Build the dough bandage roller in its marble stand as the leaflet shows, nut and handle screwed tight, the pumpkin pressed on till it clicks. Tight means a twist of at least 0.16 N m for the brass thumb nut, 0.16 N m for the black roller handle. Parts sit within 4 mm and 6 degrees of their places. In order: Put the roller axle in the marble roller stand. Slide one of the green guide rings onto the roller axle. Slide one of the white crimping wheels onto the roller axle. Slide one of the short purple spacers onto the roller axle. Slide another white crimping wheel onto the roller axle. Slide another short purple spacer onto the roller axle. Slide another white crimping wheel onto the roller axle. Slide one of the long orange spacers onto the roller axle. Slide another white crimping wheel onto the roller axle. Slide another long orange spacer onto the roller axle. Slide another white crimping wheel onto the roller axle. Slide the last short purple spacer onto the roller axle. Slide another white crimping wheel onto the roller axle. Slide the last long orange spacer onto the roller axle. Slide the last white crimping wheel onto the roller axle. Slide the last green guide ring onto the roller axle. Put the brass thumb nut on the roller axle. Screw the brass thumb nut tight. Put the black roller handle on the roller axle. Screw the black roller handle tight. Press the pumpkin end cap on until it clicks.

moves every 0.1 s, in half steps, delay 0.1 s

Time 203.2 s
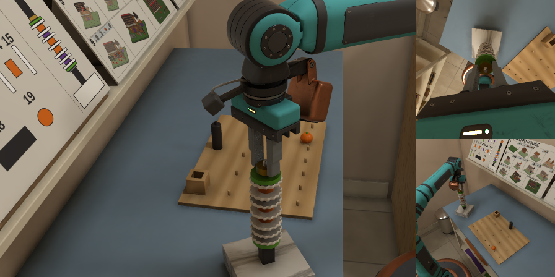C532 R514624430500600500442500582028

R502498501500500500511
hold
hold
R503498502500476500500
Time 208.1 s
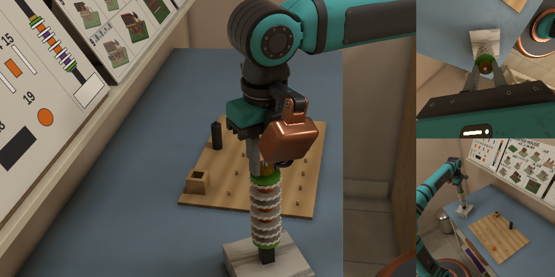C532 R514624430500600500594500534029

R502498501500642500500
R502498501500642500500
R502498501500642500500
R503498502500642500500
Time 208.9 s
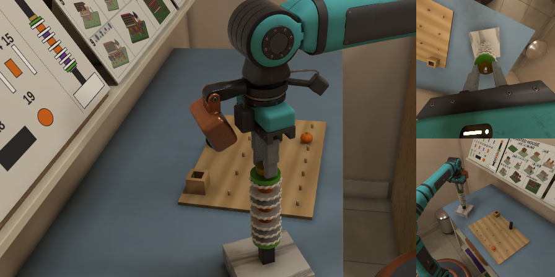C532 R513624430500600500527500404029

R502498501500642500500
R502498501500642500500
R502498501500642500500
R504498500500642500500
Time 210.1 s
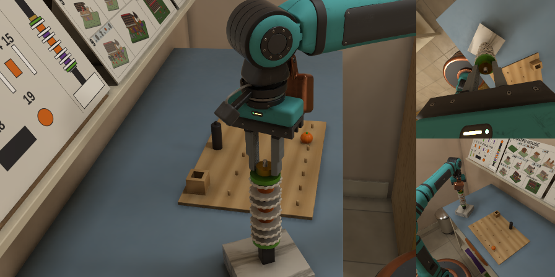C532 R514624430501600500419500559029

R502498501500532500500
hold
R503498502
hold
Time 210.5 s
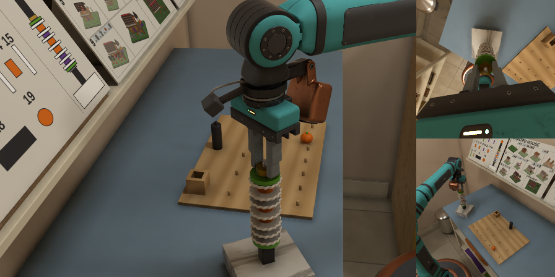C532 R513624430501600500442500582029

hold
hold
R502498501500500500514
R502498501500500500511
hold
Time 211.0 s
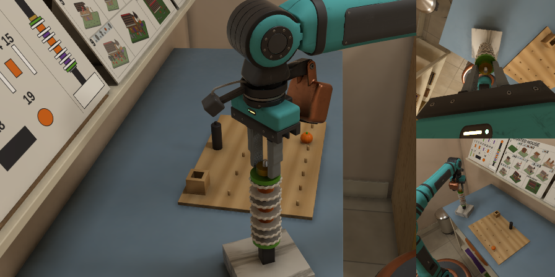C532 R514624430500600500442500582042

hold
R503496502500476500500
R503496502500432500500
R503498502500390500500
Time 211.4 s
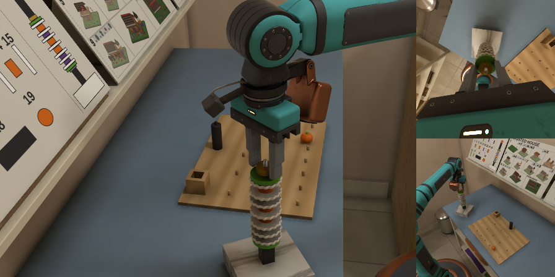C532 R514624430501600500437500578040

R502498501500366500500
R502498501500360500500
R502498501499358502500
R503498502499358502500
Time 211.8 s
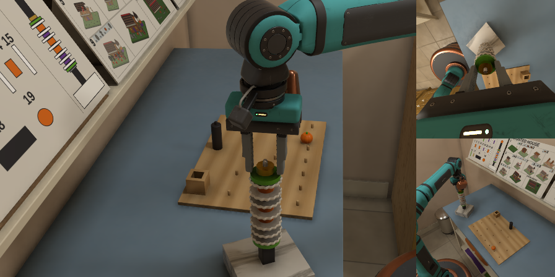C532 R513624430501600500401501515040

R503498502499358502500
R503496502500358500500
R502496501500358500500
R502496501500358500500
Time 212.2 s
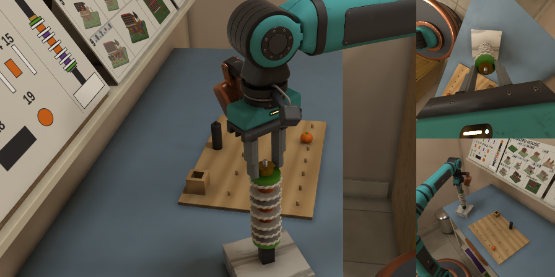C532 R514624430500600500422500437040

R502498501499358502500
R503498502499358502500
R503498502499358502500
R503498502500358500500
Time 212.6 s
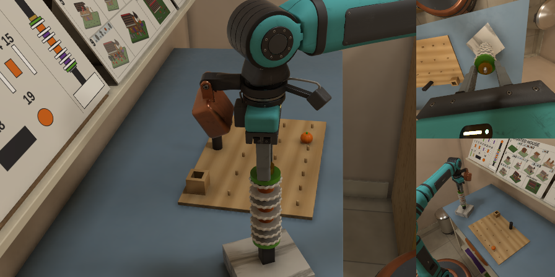C532 R514624430500600500493500400040

R502498501500358500500
R502498501500358500500
R502496501500358500500
R503496502500358500500
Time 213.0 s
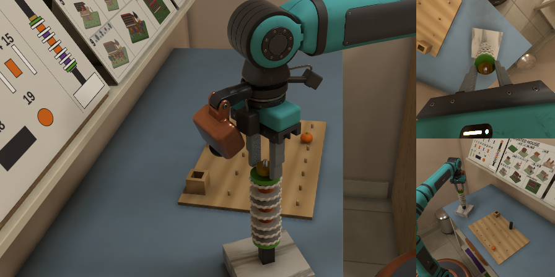C532 R513624430500600500568500427040

R503496502500358500500
R503498502498358499500
R502498501498360499500
R502498501498360499500
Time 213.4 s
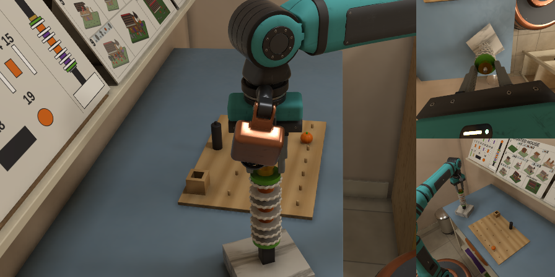C532 R514624430500600500600500501040

R502498501500358500500
R503498502500358500500
R503498502500358500500
R502496501500358500500
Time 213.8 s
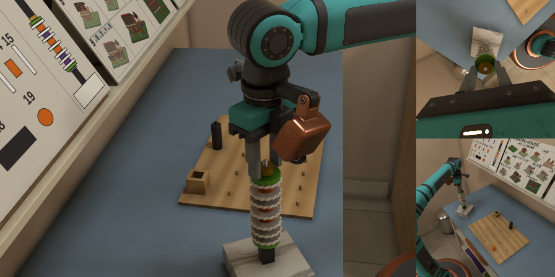C532 R514624430500600500568500573040

R502496501500358500500
R502496501500382500500
R502498501500426500500
hold
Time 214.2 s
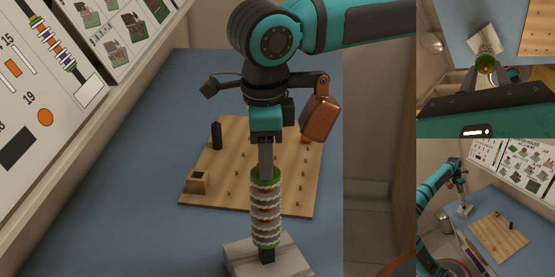C532 R514624430500600500498500600040

hold
R503498502502500501460
hold
hold
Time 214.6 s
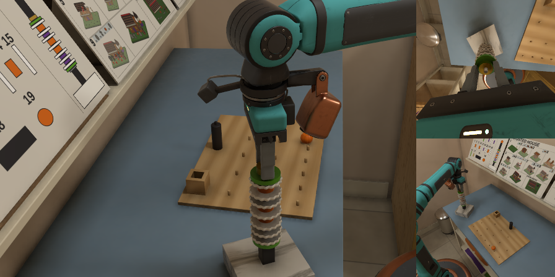C532 R513624430500600500491500600027

hold
R502498501500526500500
R502498501500568500500
R502498501500610500500
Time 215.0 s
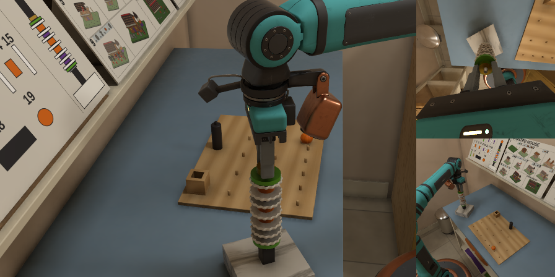C532 R514624430500600500497500600027

R503498502500632500500
R503498502500640500500
R503498502500642500500
R503498502500642500500
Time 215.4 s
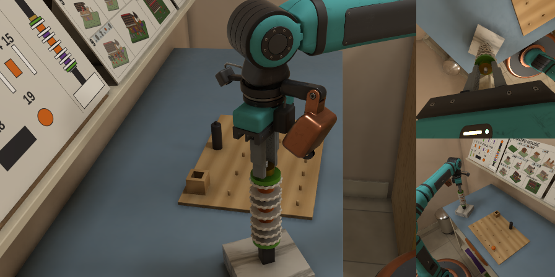C532 R514624430500600500565500576027

R502498501500642500500
R503498502500642500500
R502498501500642500500
R503498502500642500500
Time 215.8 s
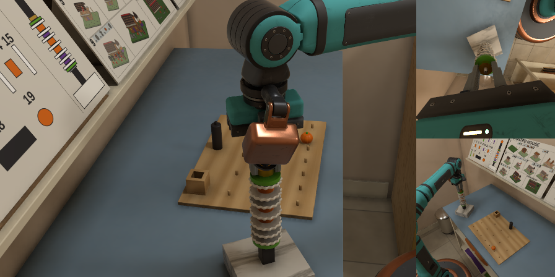C532 R513624430500600500600500504027

R503498502500642500500
R503498502500642500500
R502498501500642500500
R502498501500642500500
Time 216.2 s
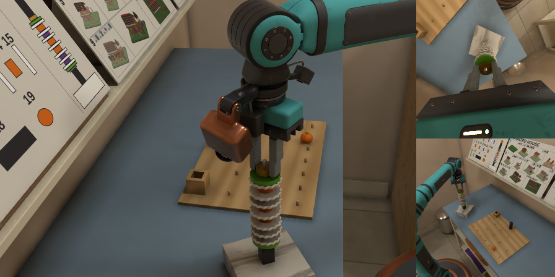C532 R514624430500600500571500429027

R502498501500642500500
R503498502500642500500
R503498502500642500500
R503498502500642500500
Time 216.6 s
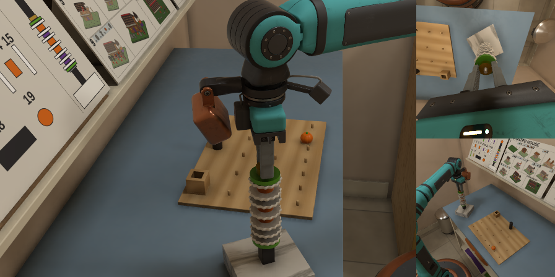C532 R513624430500600500496500400027

R502498501500642500500
R502498501500642500500
R502498501500642500500
R502498501500642500500
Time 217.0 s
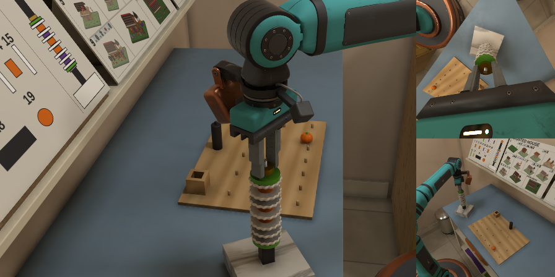C532 R513624430500600500424500435027

R502498501500642500500
R502498501500642500500
R502498501500642500500
R503498502500642500500
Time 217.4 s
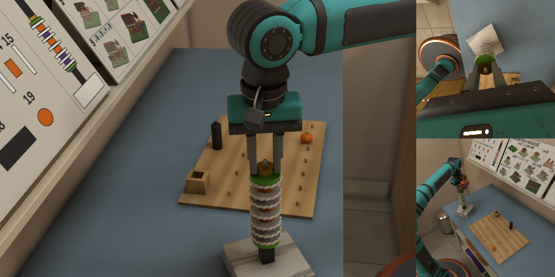C532 R513624430500600500401500511027

R503498502500642500500
R503498502500618500500
R502498501500574500500
hold
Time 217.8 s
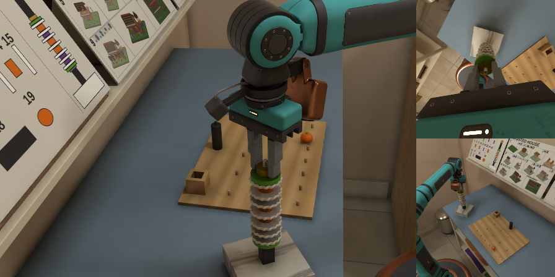C532 R514624430500600500436500577027

hold
hold
hold
R503498502500500500515
R503498502500500500513
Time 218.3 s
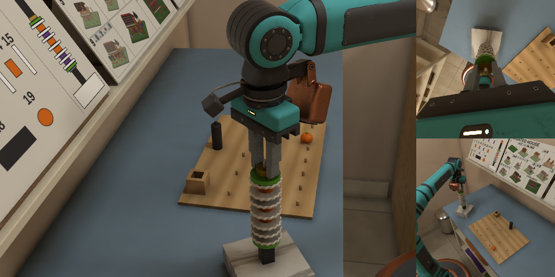C532 R513624430500600500442500581027

hold
hold
R502498501500478500500
R502498501500436500500
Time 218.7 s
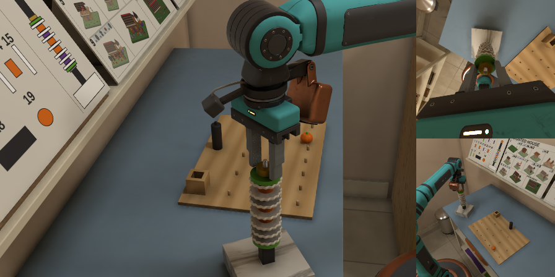C532 R514625430501600500442500581040

R502498501500396500500
R502496501499372502500
R503496502499366502500
R503496502499364502500
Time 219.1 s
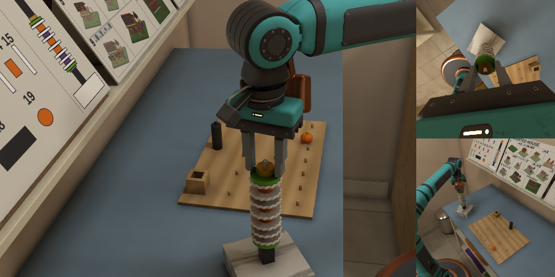C532 R513625430500600500407500537040

R503498502500364500500
R502498501502364501500
R502498501502364501500
R503498499499364502500
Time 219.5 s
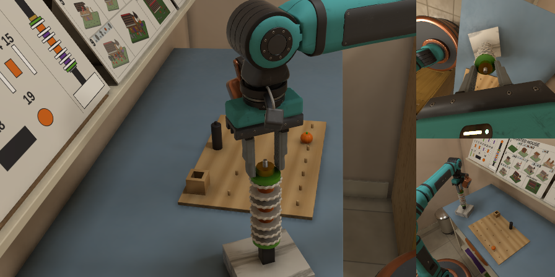C532 R513625430500600500408500461040

R503498502500364500500
R503498502500366500500
R503496502500366500500
R502496501500366500500
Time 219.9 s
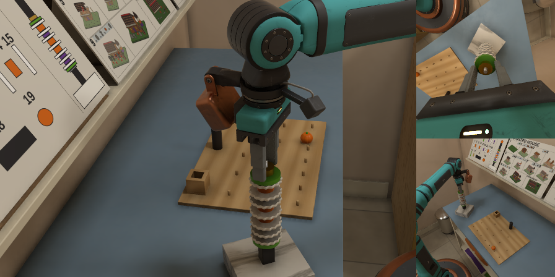C532 R514625430500600501463501407040

R502496501499364502500
R502498501499364502500
R503498502498364499500
R503498502500364500500
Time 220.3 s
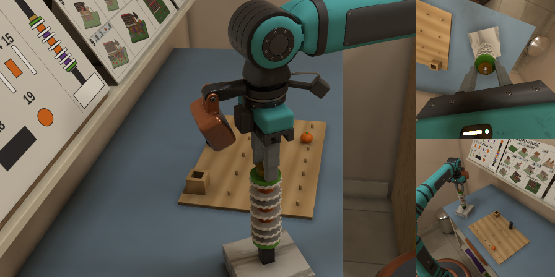C532 R513625430499600500540500408040

R502498501500364500500
R502498501500366500500
R503496502500366500500
R503496502500366500500
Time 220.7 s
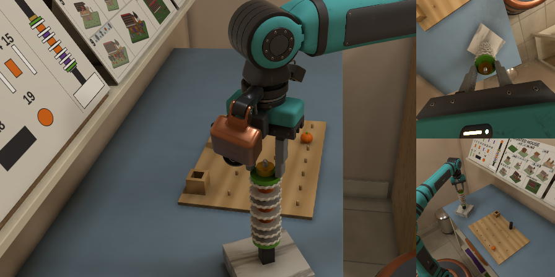C532 R514625430500600500593500463040

R503496502500364500500
R502498501500364500500
R502498501501364498500
R502498501501364498500
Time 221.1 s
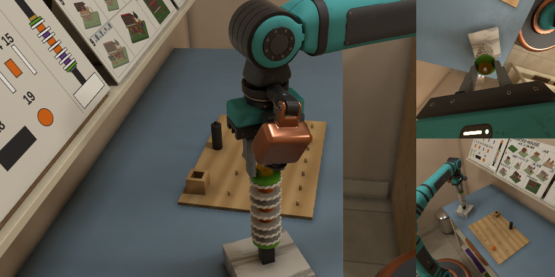C532 R514625430500600500592500540040

R502498501500364500500
R502498501500366500500
R503498502500388500500
R503496502500430500500
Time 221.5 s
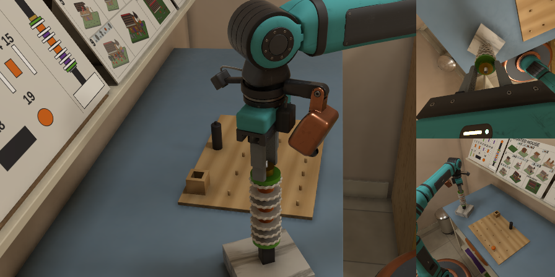C532 R514625430500600500537500593040

hold
hold
R502498501500500500460
hold
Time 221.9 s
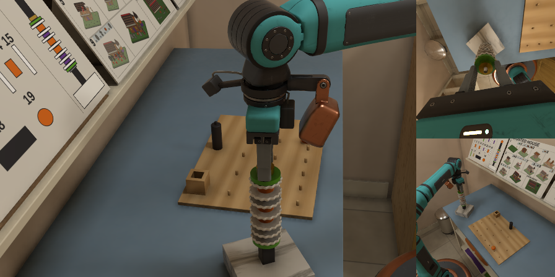C532 R514624430500600500517500599039

hold
hold
R502498501500524500500
R502498501500566500500
R502498501500608500500
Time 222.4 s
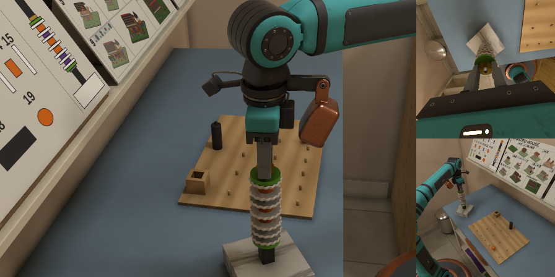C532 R514624430500600500519500598027

R503498502500630500500
R503498502500638500500
R503498502500638500500
R503498502500638500500
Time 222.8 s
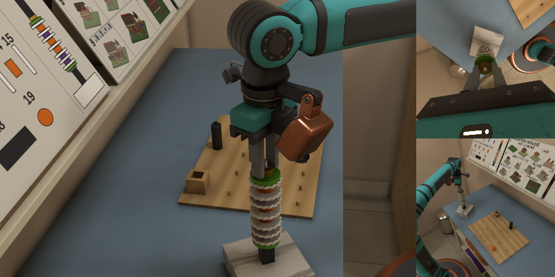C532 R514624430500600500576500566027

R502498501500638500500
R503498502500640500500
R502498501500640500500
R503498502500640500500
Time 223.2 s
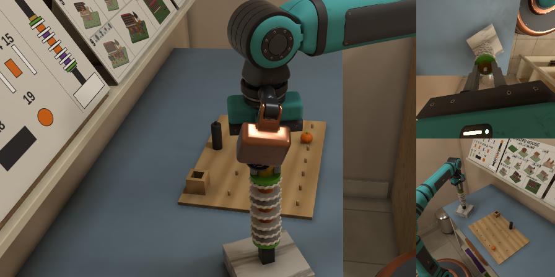C532 R513625430500600500600500491027

R503498502500638500500
R503498502499638502500
R503498502499638502500
R502498501500638500500
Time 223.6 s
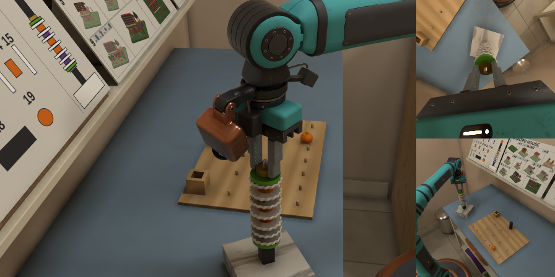C532 R513625430500600500563500422027

R502498501500638500500
R502498501500632500500
R502498501500622500500
R502498501500604500500
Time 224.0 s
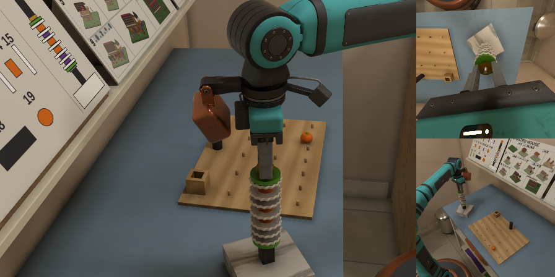C532 R513625430500600500488500401027

R502498501500588500500
R502498501499564502500
R503498502499538502500
hold
